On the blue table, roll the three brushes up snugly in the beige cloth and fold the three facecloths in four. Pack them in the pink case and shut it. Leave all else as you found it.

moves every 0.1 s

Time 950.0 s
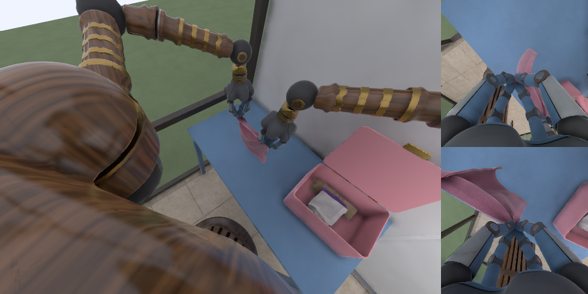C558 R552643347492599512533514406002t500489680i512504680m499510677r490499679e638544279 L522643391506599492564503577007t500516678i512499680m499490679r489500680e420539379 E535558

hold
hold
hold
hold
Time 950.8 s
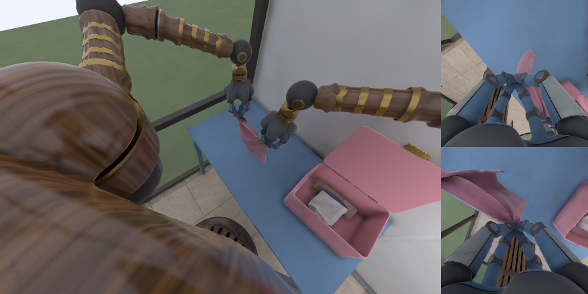C558 R552643347492599512533514406002t500489680i512504680m499510677r490499679e638544279 L522643391506599492564503577007t500516678i512499680m499490679r489500680e420539379 E535558

hold
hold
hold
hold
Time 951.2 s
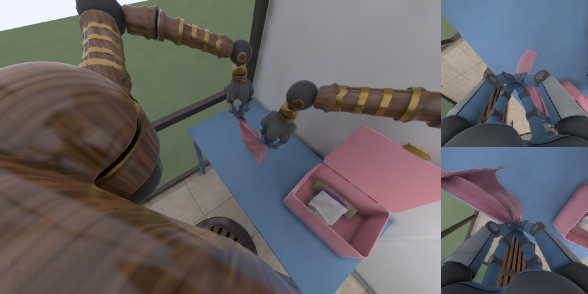C558 R552643347492599512533514406002t500489680i512504680m499510677r490499679e638544280 L522643391506599492564503577007t500516678i512499680m499490679r489500680e420539379 E535558

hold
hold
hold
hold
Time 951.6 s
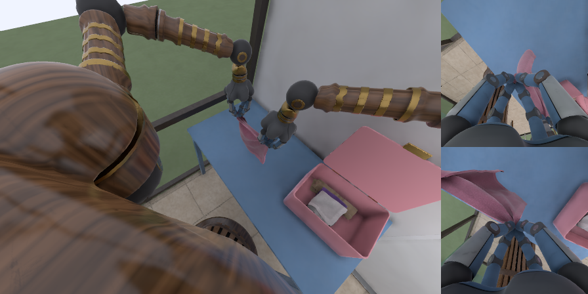C558 R552643347492599512533514406002t500489680i512504680m499510677r490499679e638544279 L522643391506599492564503577007t500516678i512499680m499490679r489500680e420539379 E535558

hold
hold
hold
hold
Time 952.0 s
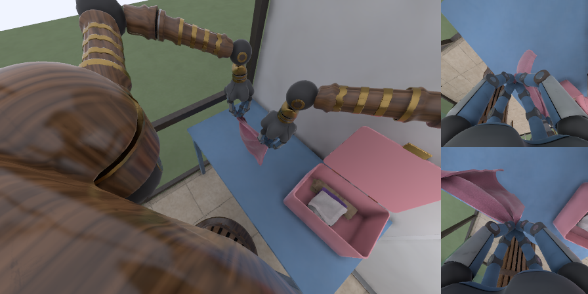C558 R552643347492599512533514406002t500489680i512504680m499510677r490499679e638544279 L522643391506599492564503577007t500516678i512499680m499490679r489500680e420539379 E535558

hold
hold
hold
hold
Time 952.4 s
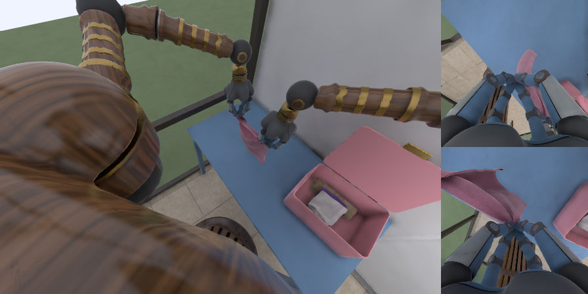C558 R552643347492599512533514406002t500489680i512504680m499510677r490499679e638544279 L522643391506599492564503577007t500516678i512499680m499490679r489500680e420539379 E535558

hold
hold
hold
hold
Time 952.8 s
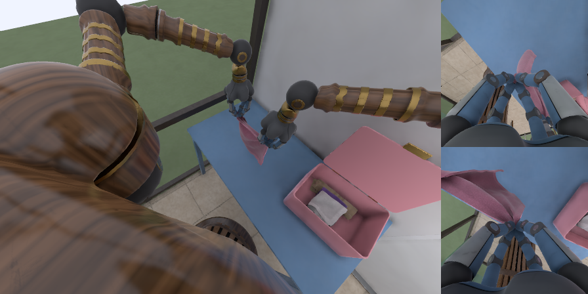C558 R552643347492599512533514406002t500489680i512504680m499510677r490499679e638544279 L522643391506599492564503577007t500516678i512499680m499490679r489500680e420539379 E535558

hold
R500499498 L500497498500493500500
R500499497 L499496498499486501500
L499495498499484502500
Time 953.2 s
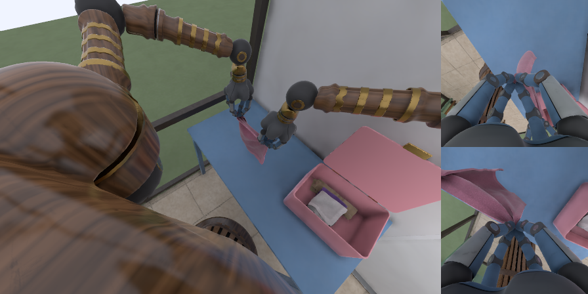C558 R551643347492599512533514407002t500489680i512504680m499510677r490499679e638544279 L522643390506599491553504584007t500516678i513499680m499490679r489500680e420539379 E535558

R500499498 L500495498499484502500e504496501
R499499498 L500495498499484501500e504496501
R499499497 L499495498498483501500e503499501
L499496497498483502500
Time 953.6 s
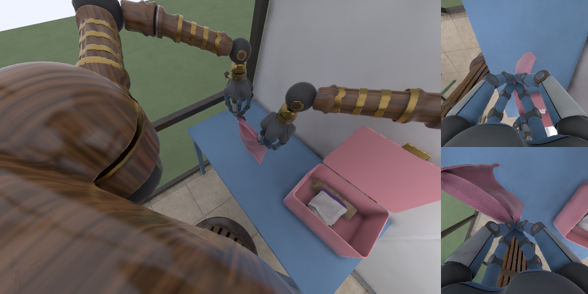C558 R551644347492599512533514407002t500489680i512504680m499510677r490499679e638544280 L521642390506599490530507595007t500516678i513500680m500490679r489499680e420536379 E535558

L499496498499484502500
R499498498 L499495498499484501500
R499499497 L499495498499484501500e503497500
L500495497499484502500m500515491
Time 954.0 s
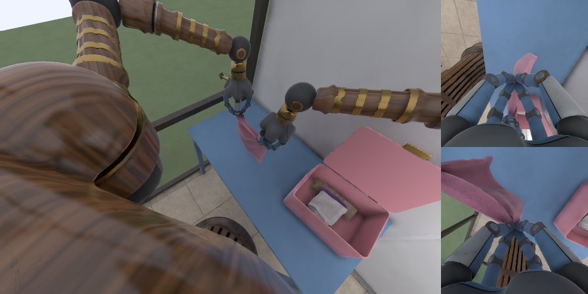C558 R551644346492599512533514406002t500489680i512504680m499510677r490499679e638544280 L521640390506599490506509599007t500516678i513500680m500490679r489499680e420534378 E535558

L500495497498484502500
R500498498 L500496498498484501500
R499499498 L499496499499484501500
L499495498499484502500e504496501
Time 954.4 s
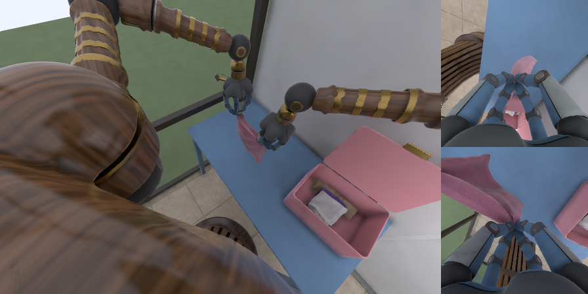C558 R550644346492599512533514406002t500489680i512504680m499510677r490499679e638544280 L521639390506599489484512598006t500516678i513500680m500490678r489499680e420532378 E535558

R499499497 L499495497499484502500e505496501
L499496497499484501500e503497500
R500499497 L500496498499483501500
R499498498 L500495498498483501500
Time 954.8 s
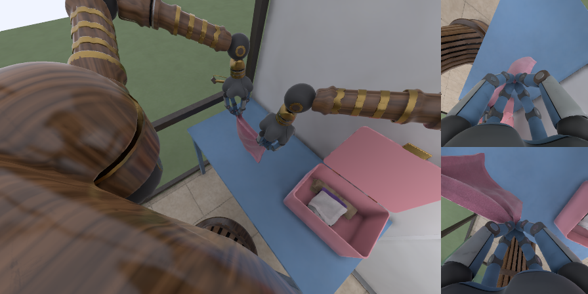C558 R550644346492599512533514406002t500489680i512504680m499510677r490499679e638544280 L520638389507599489456513589006t500516678i513500680m501490678r489499680e420529377 E535558

L499495498498484502500
R499499498 L499495498499484502500e505497501
L500495498499485501500e504495500
L500497498499491501500
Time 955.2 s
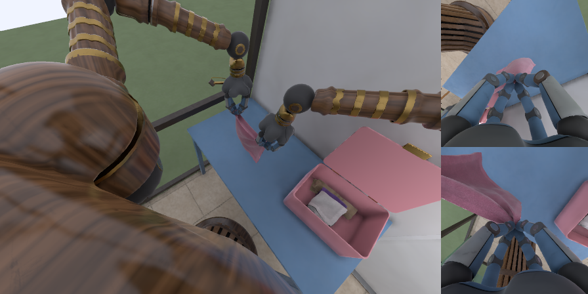C558 R550645346492599512533514407002t500489680i512504680m499510677r490499679e638544280 L520637389507599488437514576006t500516678i513500680m501490678r489498679e421526376 E535558

hold
hold
hold
hold
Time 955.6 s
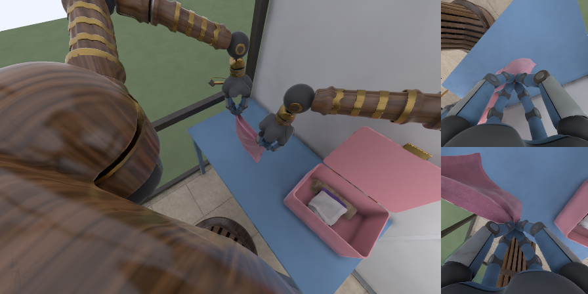C558 R550645346492599512533514406002t500489680i512504680m499510677r490499679e638544280 L520637389507599488436514576006t500516678i513500680m501490678r489498679e421526376 E535558

hold
L500497498
hold
hold
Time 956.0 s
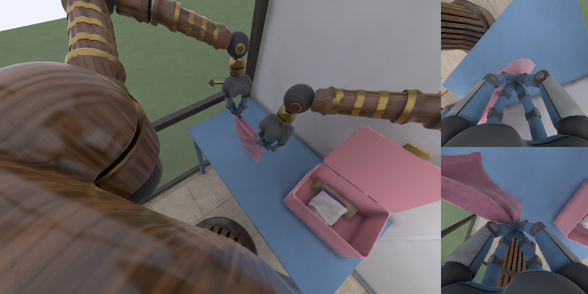C558 R550645346492599512533514406002t500489680i512504680m499510677r490499679e638544280 L520637389507599488436514576006t500516678i513500680m501490678r489498679e421526376 E535558

hold
hold
hold
hold
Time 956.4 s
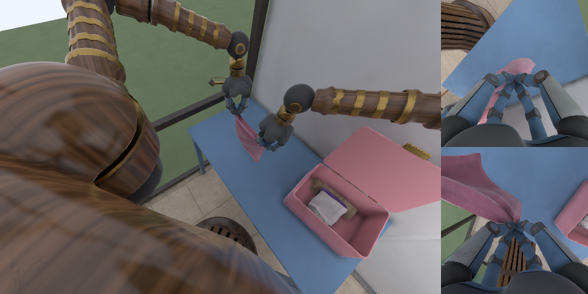C558 R550645346492599512533514406002t500489680i512504680m499510677r490499679e638544280 L520637389507599488436514576006t500516678i513500680m501490678r489498679e421526376 E535558

hold
hold
hold
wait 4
R509500506 L509500506500494500500
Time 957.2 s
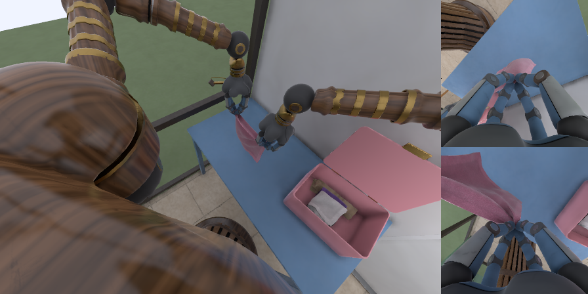C558 R550645346492599512533514407002t500489680i512504680m499510677r490499679e638544280 L520637389507599488436514575006t500516678i513500680m501490678r489498679e421526376 E535558

R518502514 L518502514500489501500
R523503517 L523503517499487502500e527511512
R523503517 L523503517499487502500e526508510
R521503517 L521502517500487501500e525509509
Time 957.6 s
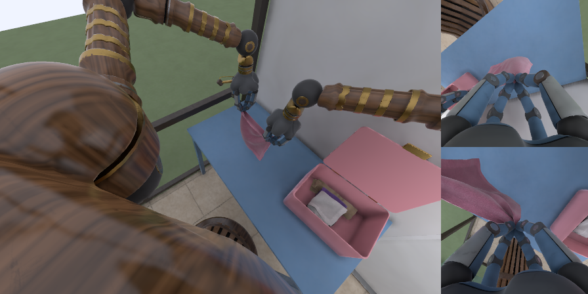C558 R559647354491599511533513406002t500489680i512504680m499510677r490499679e639546278 L530639397507599488422513561006t500516678i513500680m501490678r489498679e430528380 E535558

R520502516 L520501516500487501500e524510508
R520501516 L520501516500487501500e526511508
R521502516 L520502516500488501500e526512508
R520505514 L519504514499489501500e525512507
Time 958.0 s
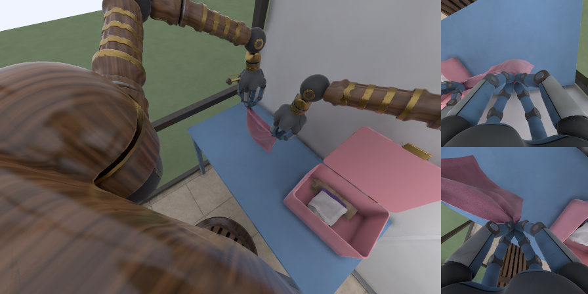C558 R569649362492599511533513406002t500489680i512504680m499510677r490499679e640549278 L539641405507599488411512545006t500516678i513500680m502490678r490498679e440531382 E535558

R518508511500501500500 L518507511499489501500
R517508510 L517508510500490501500
R516507510501502500500 L517507510501490501500
R516508509501502500500 L516507509500490501500
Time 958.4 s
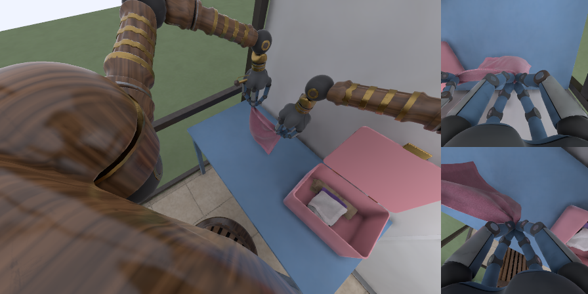C559 R575652367491599511531513406002t500489680i512504680m500510677r490499679e640552277 L545645410507599488406511532006t500516678i513501680m502490678r490498679e448535384 E535558

R516508509501502500500 L516508509500490501500
R516508510 L516508510500491501500e523513503
R514508509500502500500 L515508508500491501500e524513503
R505509502 L506509501e513511502
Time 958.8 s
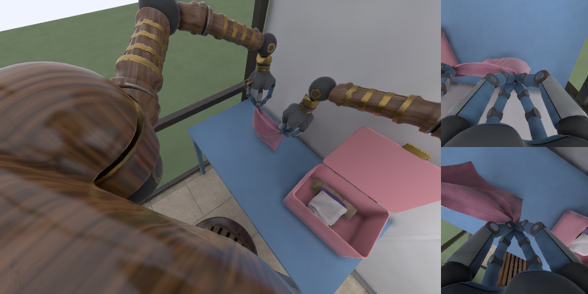C558 R582657371491599511528513405002t500489680i512504680m500510677r490499679e640556278 L552650415507599487402509518006t500516678i513501680m502490678r490498679e457540386 E535558

R495509494 L495510495
R490509491501501499500 L489508492
R489508491501502499500 L489508490
R490509491 L490509492
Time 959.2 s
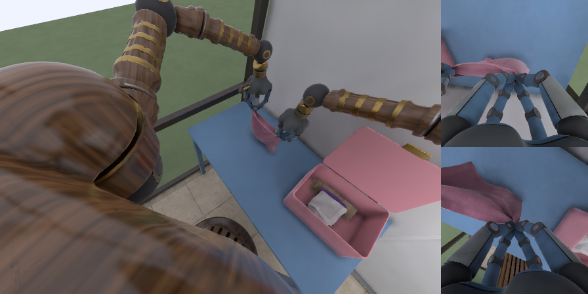C558 R578662369492599512526513405002t500489680i512504680m500510677r490499679e640558279 L548655412507599488402509517006t500516678i513501680m502490678r490498679e454541386 E535558

R491510492500501501500 L491510492
R491510492 L491510491
R490509491500501500500 L490510491500500499500e496507501
R489508491 L488509491501501499500
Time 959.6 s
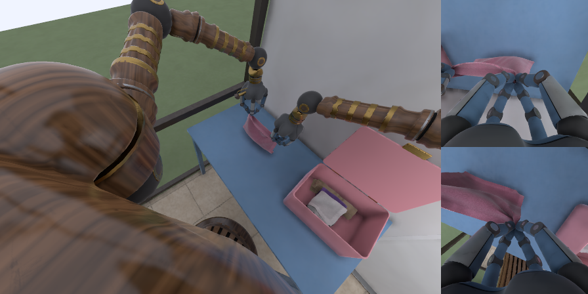C559 R574668366492599512525513404002t500489680i512504680m500510677r490499679e639560279 L544661409508599488402510517006t500516678i513501680m502490678r490498679e450542386 E535558

R488507490501500499500 L487507490501503499500
R488507490501500498500 L488507489501503498500
R488507491501500498500 L487508490502503498500
R489506491 L488508489502503498500
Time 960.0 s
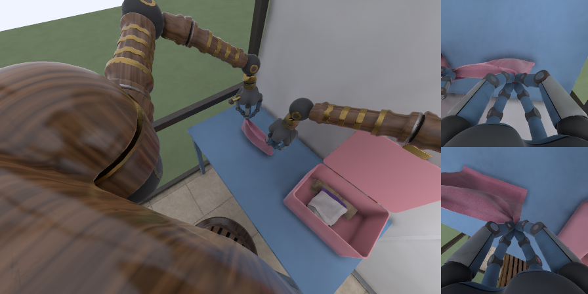C558 R569671362495599513525514404002t500489680i512504680m500510677r490499679e638561281 L538665405510599490403512523006t500516678i513501680m502490678r490498679e444543385 E535558

R490507490501500499500 L488507490501503498500e493506500
R490507490502500499500 L488507490501503499500
R489507490501500499500 L488507490501503499500
R488507490501500498500 L487508489501503498500
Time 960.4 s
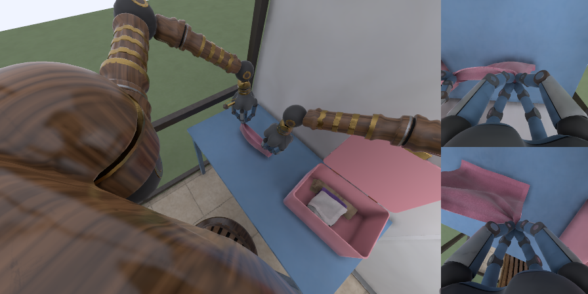C558 R564675359496599514525515404002t500489680i512504680m500510677r490499679e637563282 L534668402511599491405513527006t500516678i513500680m502490678r490498679e439543385 E535558

R488507491 L487508490502503498500
R488507491501500499500 L486507490502503498500
R489507490501500499500 L488507489501503498500e492504499
R489506490501500498500 L488507489501503499500e493504499
